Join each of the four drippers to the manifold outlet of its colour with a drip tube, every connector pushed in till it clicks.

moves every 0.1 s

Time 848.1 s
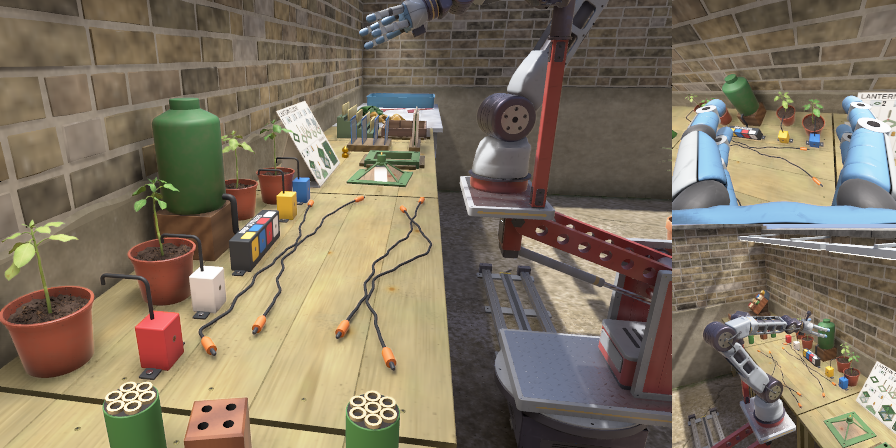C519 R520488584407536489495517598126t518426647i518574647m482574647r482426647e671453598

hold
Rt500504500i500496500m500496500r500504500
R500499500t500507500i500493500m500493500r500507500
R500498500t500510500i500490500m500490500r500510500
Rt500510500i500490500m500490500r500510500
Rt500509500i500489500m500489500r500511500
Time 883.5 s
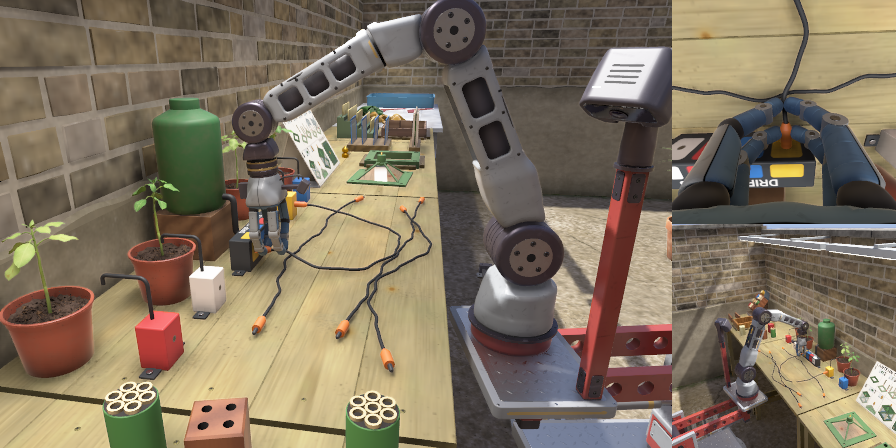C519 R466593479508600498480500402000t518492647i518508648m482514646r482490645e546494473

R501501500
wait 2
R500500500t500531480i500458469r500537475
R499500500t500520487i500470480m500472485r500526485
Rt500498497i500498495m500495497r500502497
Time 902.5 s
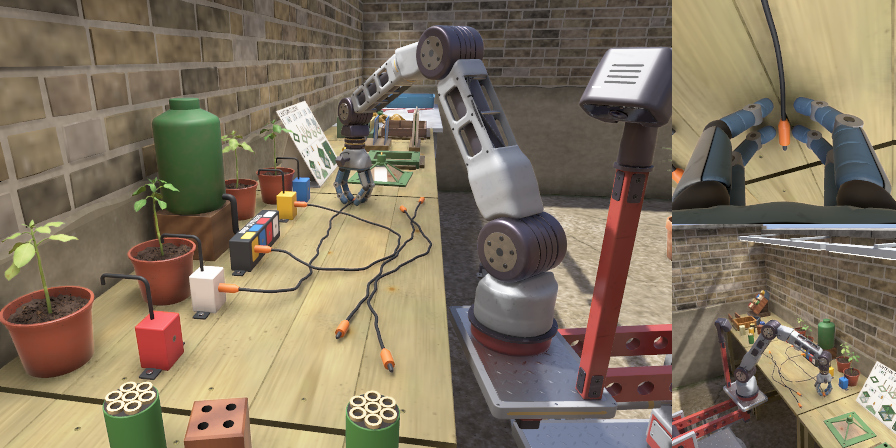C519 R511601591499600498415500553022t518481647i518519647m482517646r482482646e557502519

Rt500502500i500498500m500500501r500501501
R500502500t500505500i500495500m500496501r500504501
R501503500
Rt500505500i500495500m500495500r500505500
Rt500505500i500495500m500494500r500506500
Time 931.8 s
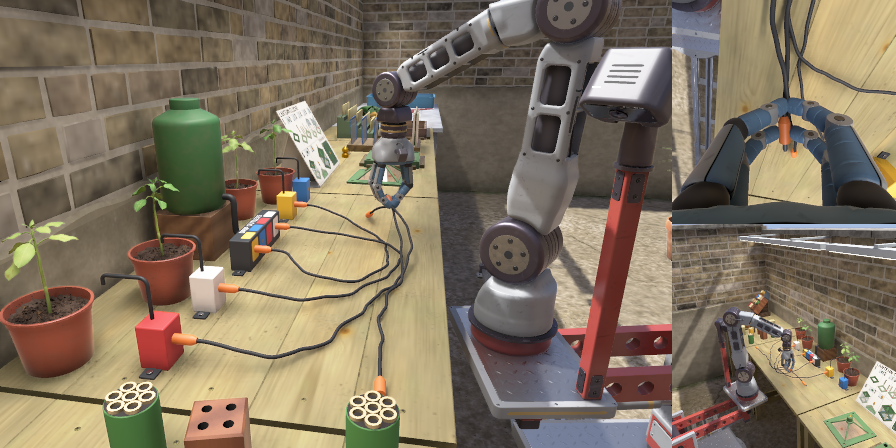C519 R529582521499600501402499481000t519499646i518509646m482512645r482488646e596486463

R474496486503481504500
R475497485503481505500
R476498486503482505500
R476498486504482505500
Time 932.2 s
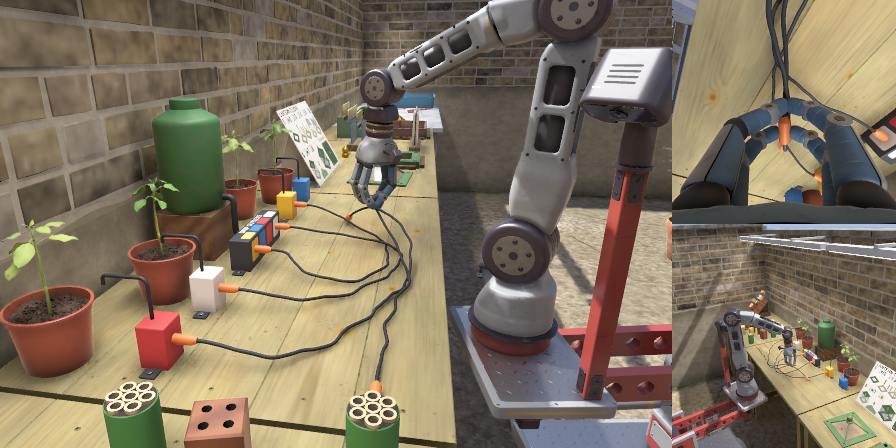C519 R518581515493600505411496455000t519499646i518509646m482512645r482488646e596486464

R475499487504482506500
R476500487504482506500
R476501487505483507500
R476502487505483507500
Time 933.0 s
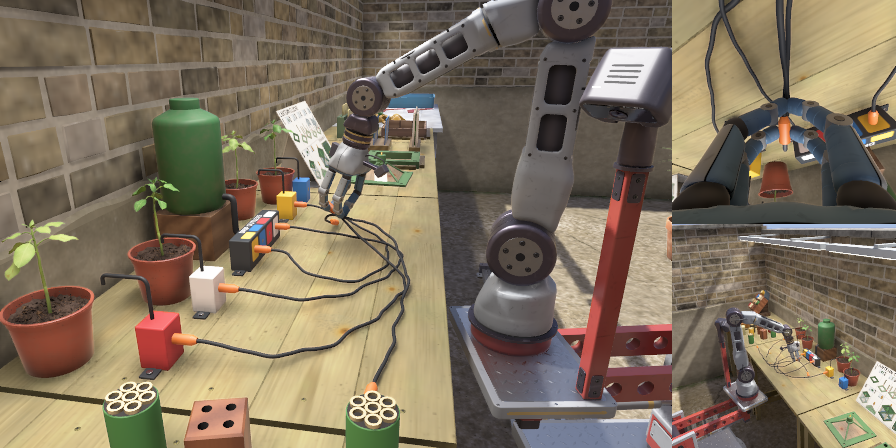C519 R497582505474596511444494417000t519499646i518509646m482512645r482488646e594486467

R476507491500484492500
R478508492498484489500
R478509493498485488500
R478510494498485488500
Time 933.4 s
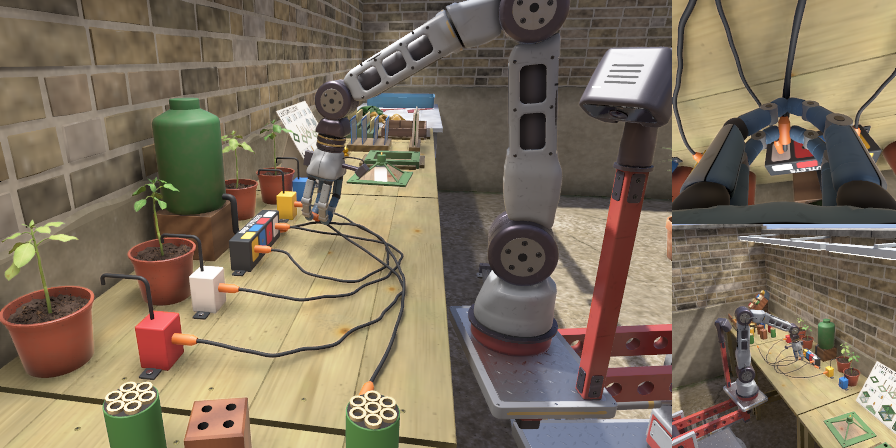C519 R488585502486599505464499407000t519499646i518509646m482512645r482488646e578486473

R478512496497486488500
R478514497497487489500
R478516498498491491500
R481515500499495495500
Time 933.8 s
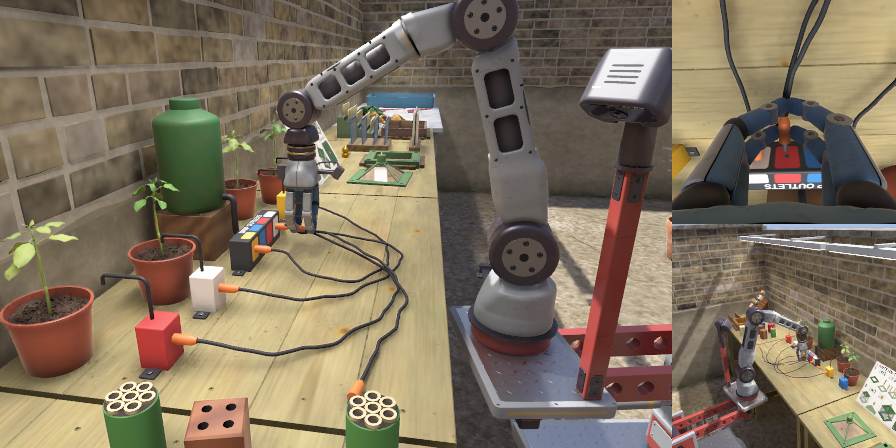C519 R479591500501600500481500402000t519499646i518509646m482512645r482488646e560489477

R489510501499498498500
R496504501
R499500501500500500500
hold
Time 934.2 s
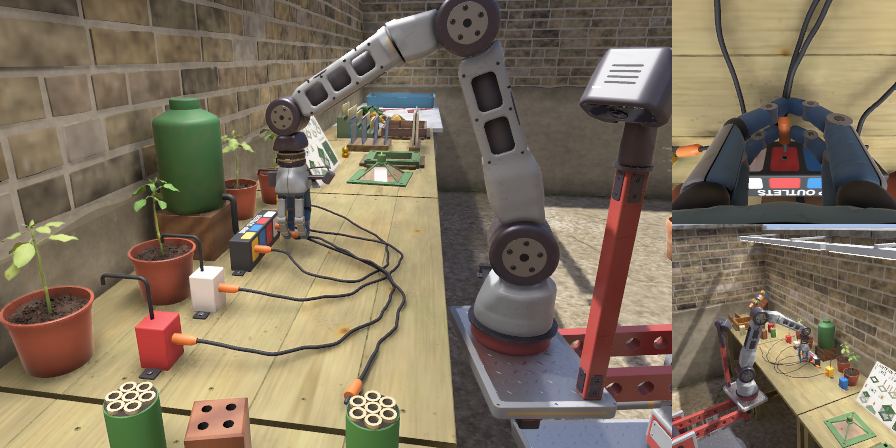C519 R476593501503600499483500401000t519499646i518509646m482512645r482488646e555491478

hold
hold
hold
hold
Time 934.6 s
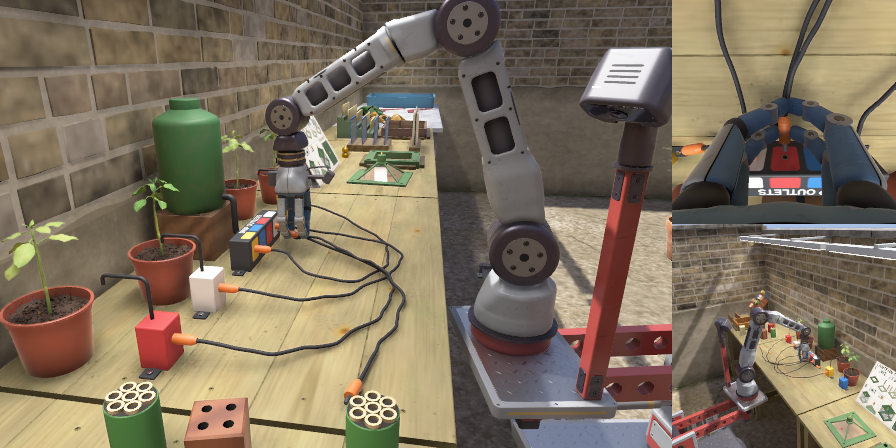C519 R476593501503600499483500401000t519499646i518509646m482512645r482488646e555491478

R497500500500500497500
R495499500499501493500
R493500500499501491500
R493499501499501492500i500461473
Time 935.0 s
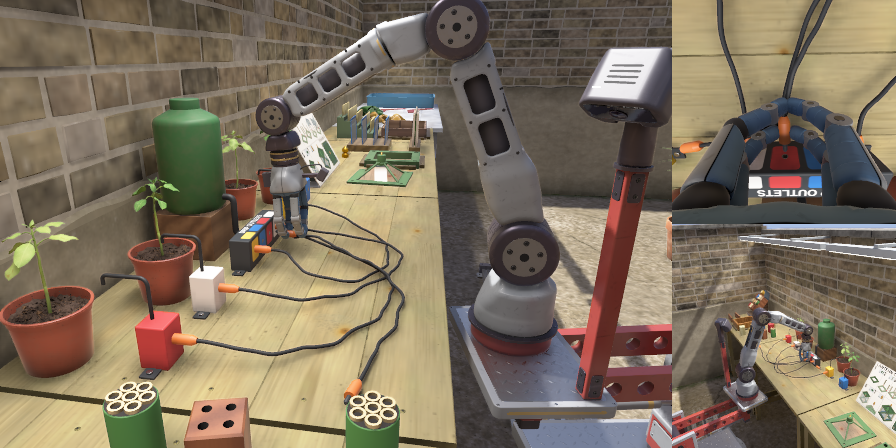C519 R474593501511599498482500402000t519499645i518509646m482512645r482488646e550493480

R493500501499501492500
R494499501499502492500
R494500501499501495500t500525482
R494500501
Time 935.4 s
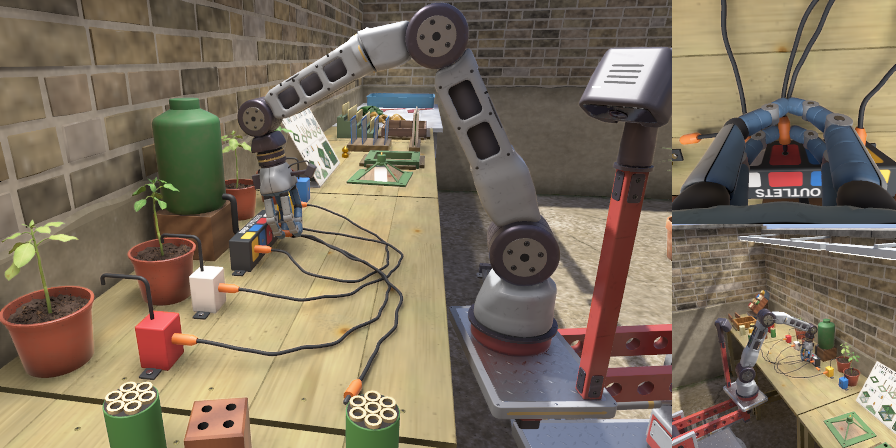C519 R472593501521598496480500402000t519500645i518509646m482512645r482488646e543496481

R494500501
R494500501t500525483
R494500501
R493500501
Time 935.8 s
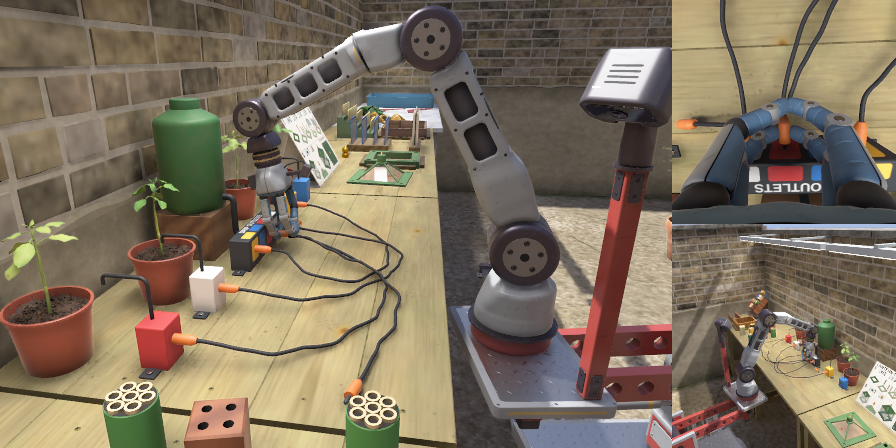C519 R470593502521598496480500402000t519500645i518509646m482512645r482488646e541497482

R492499501
R492499501
R492499502
R492499502
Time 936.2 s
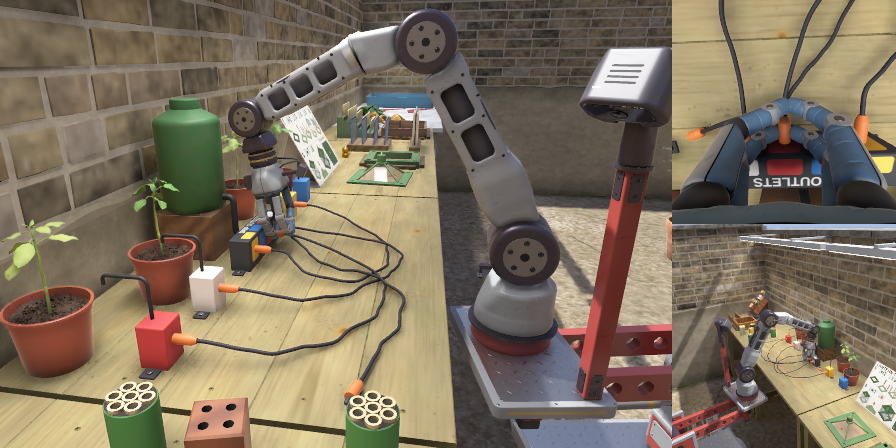C519 R468593502522598496480500402000t519500645i518509646m482512645r482488646e539498482

hold
hold
R498499500
R502499499
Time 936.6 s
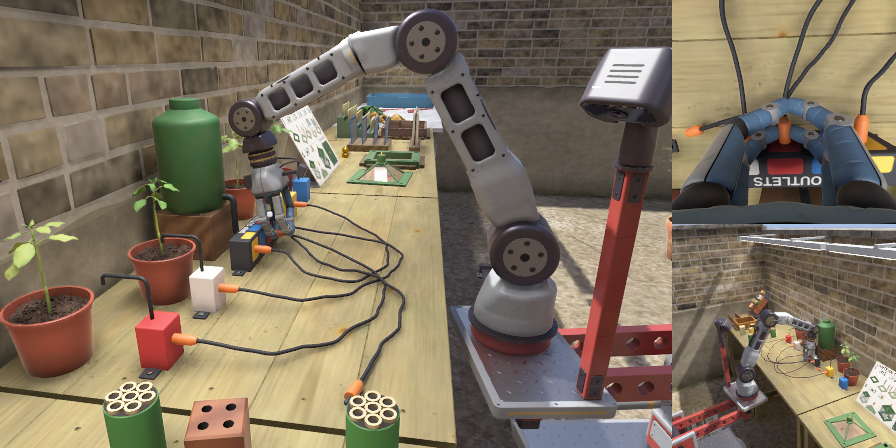C519 R468593502521598496481500402000t519500645i518509646m482512645r482488646e539498482

hold
R502499500
hold
hold
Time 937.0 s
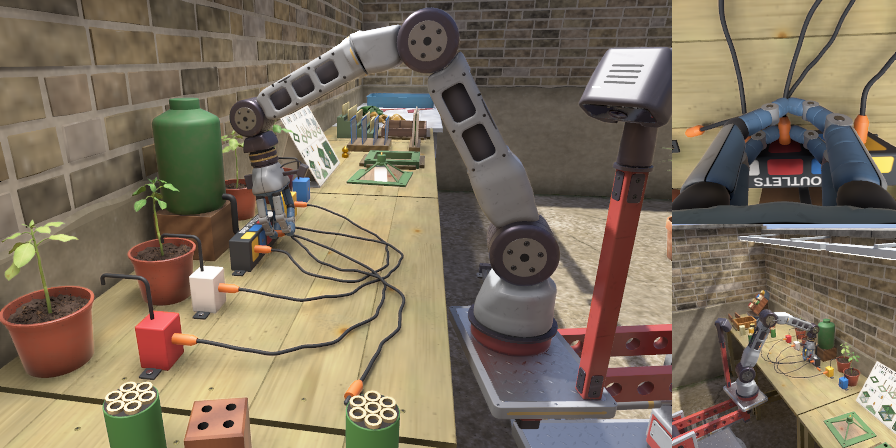C519 R468593502521598496480500402000t519500645i518509646m482512645r482488646e540498482

hold
R501500500t500519486i500467478m500467480r500534478
R500499500t500499496i500488492m500487493r500514492
Rt500478501i500512500m500509500r500490500
Rt500473502i500521501m500516501r500483500
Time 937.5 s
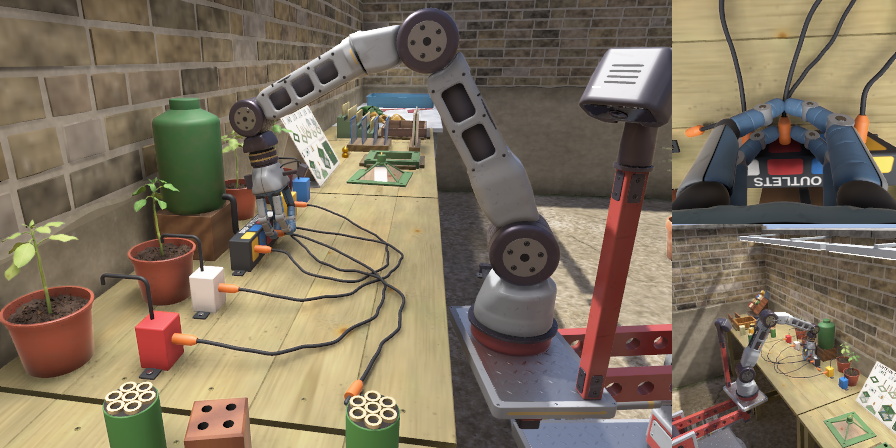C519 R468593502521598496480500402005t519489644i518510644m482515645r482485645e539498482

Rm500518501r500481501
R501499500i500514502m500517501r500486501
R504490501m500512501r500495501
R507481502500501500500m500506500r500499500
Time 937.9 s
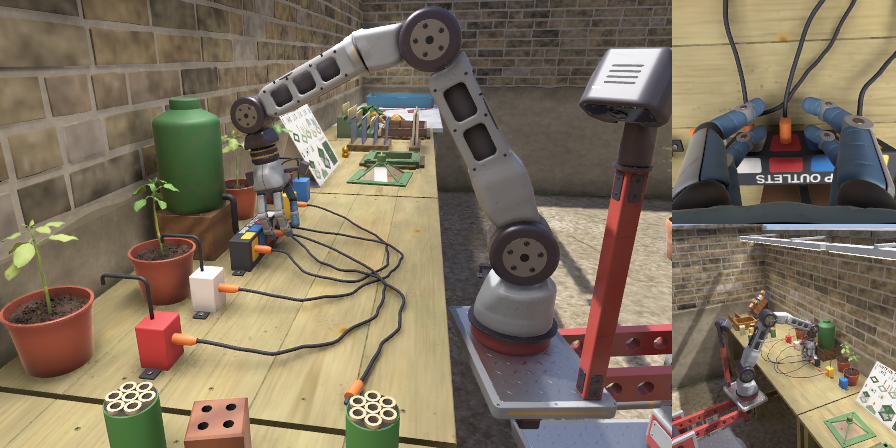C519 R469590502521598496480500402041t519472647i518529647m482534647r482470647e541497482

R508478505500504501500m500498500r500501500
R506481508501508501500m500495500
R505485511501513502500m500495500
R504488513501517504500
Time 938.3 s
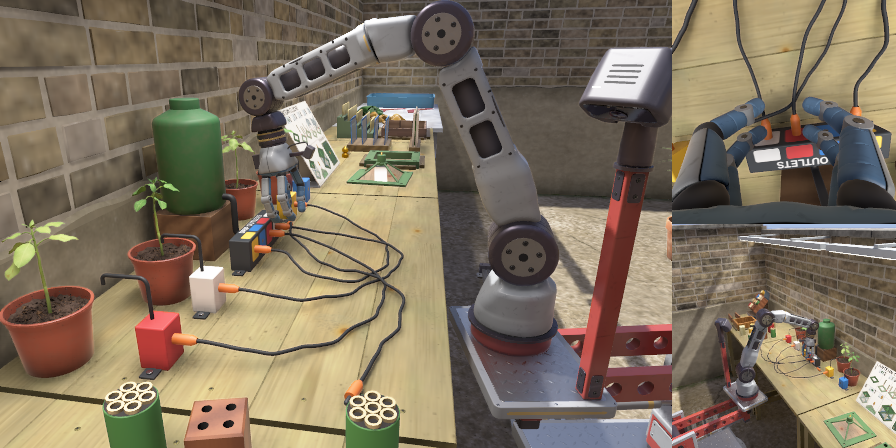C519 R472582506517598494467500406041t519471647i518529647m482530647r482471647e546495482

R504490514500518505500
R503491515499518505500m500499500
R502493515499518506500
R502495516498519506500
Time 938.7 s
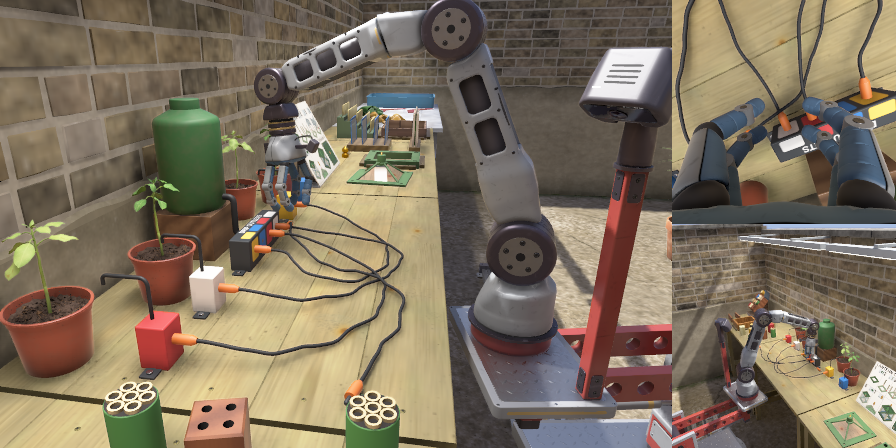C519 R473579512507599490443496418041t519471647i518529647m482530647r482471647e551493484

R502495516498519505500
R501496517497518505500
R501497516497518505500
R501497517496518505500
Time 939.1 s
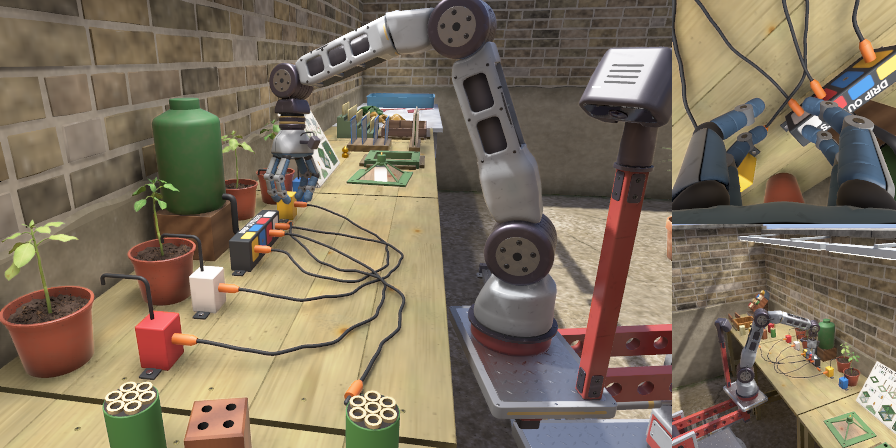C519 R473578518497599485424488436041t519471647i518529647m482529647r482471647e555492486

R501498517496518504500
R501499517495518504500
R501500517495518504500
R500500517495518504500
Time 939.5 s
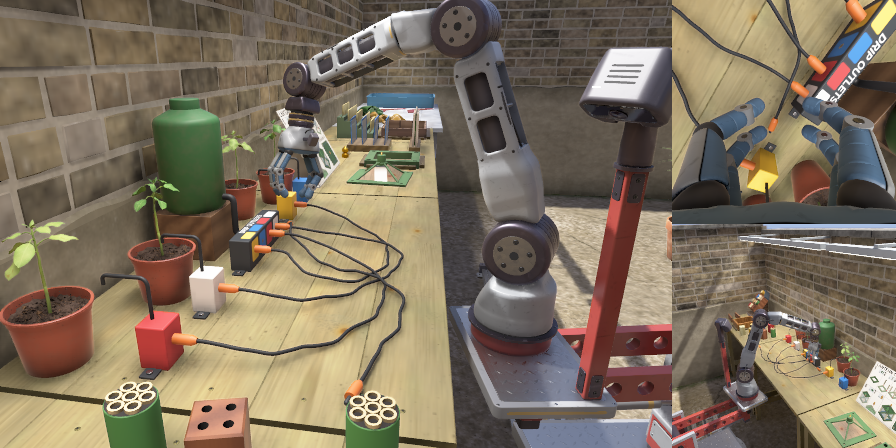C519 R473577526486597480411479459041t519471647i518529647m482529647r482471647e557491488

R500501517494518503500
R500502517493518503500
R500504517494517502500
R500505516494516501500
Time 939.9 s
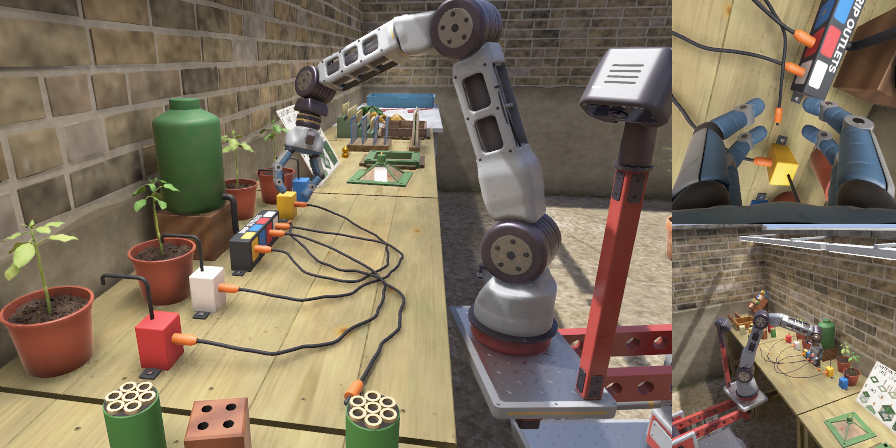C519 R473578532477594476405473485041t519471647i518529647m482529647r482471647e558492492

R500509512495513500500
R500511509497509500500
hold
R500502502
